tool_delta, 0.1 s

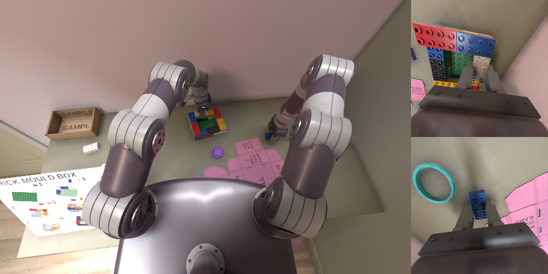R 324 825 425, -1 100 -1, -4 -1 -100, 30. L -23 780 532, 1 100 1, -29 0 96, 30. Base. Head 0 63. Camera 844, 0 89 45, 100 0 0

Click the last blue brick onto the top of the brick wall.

R500500500500500500470 L500499502500501500516 B500500500
